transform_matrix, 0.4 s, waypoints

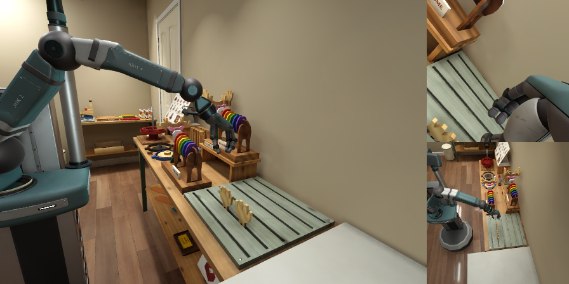R 228 638 1036, 21 0 -98, 0 100 0, 24, tips 15 28 124, 24 66 125, 6 67 125. Base. Camera 825 264 1254, -84 47 -26, 48 88 3
matrix: -0.979 -0.004 0.206 0.228 -0.004 1.000 0.001 0.638 -0.206 0.001 -0.979 1.036; gripper: 0.024; thumb: 0.015 0.028 0.124; index: 0.024 0.066 0.125; middle: 0.006 0.067 0.125
base: 0.000 0.000 0.000

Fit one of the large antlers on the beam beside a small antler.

matrix: -0.979 0.000 0.202 0.235 0.000 1.000 -0.002 0.658 -0.202 -0.002 -0.979 0.882; index: 0.024 0.067 0.125; middle: 0.006 0.066 0.125
base: 0.000 0.000 0.001
